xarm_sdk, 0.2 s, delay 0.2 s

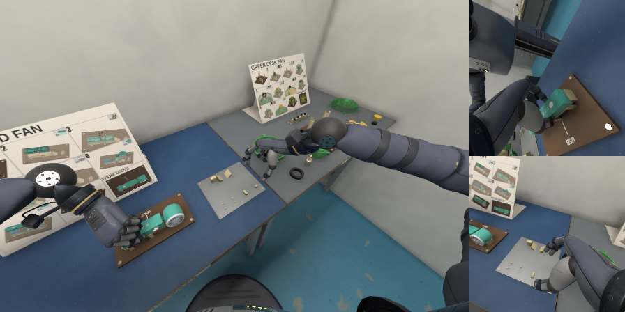R 441 -81 121, -24 40 -89, 84 54 2, 62, tips 15 8 124, 24 85 125, 6 85 125, -10 40 66, -21 39 59. L 296 253 50, 27 -37 -89, 84 54 3, 17, tips 13 -24 124, 15 -67 125, 7 -45 62, -10 -43 56, -22 -42 51. Base. Camera 130 -4 503, 70 -3 -72, -4 -100 0
right.set_servo_cartesian([440.8, -81.1, 121.3, 178.8, -27.4, 123.2])
right.set_gripper_position(553)
right.move_thumb(15.1, 8.0, 124.4)
right.move_index(23.8, 85.3, 125.3)
right.move_middle(6.1, 85.4, 125.2)
right.move_ring(-10.0, 40.3, 65.5)
right.move_little(-21.0, 38.8, 59.5)
left.set_servo_cartesian([295.7, 252.5, 49.8, 178.0, 27.2, 121.9])
left.set_gripper_position(148)
left.move_thumb(12.8, -24.2, 123.8)
left.move_index(14.8, -66.8, 124.9)
left.move_middle(6.6, -45.0, 62.5)
left.move_ring(-9.9, -43.3, 55.6)
left.move_little(-21.9, -41.5, 51.2)
base.move(0.0, 0.0, 0.0)

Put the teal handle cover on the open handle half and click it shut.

right.set_servo_cartesian([441.6, -80.6, 121.3, 178.9, -27.4, 123.2])
right.set_gripper_position(548)
right.move_thumb(15.3, 8.0, 124.4)
right.move_index(23.8, 85.5, 125.3)
right.move_middle(6.1, 85.6, 125.2)
right.move_ring(-10.1, 41.1, 64.8)
right.move_little(-20.6, 38.8, 59.5)
left.set_servo_cartesian([295.8, 252.5, 48.1, 178.0, 27.3, 121.9])
left.set_gripper_position(180)
left.move_thumb(12.5, -20.9, 124.0)
left.move_index(14.5, -70.0, 125.1)
left.move_middle(6.6, -44.3, 63.2)
left.move_ring(-10.0, -42.8, 55.7)
left.move_little(-21.3, -41.1, 51.7)
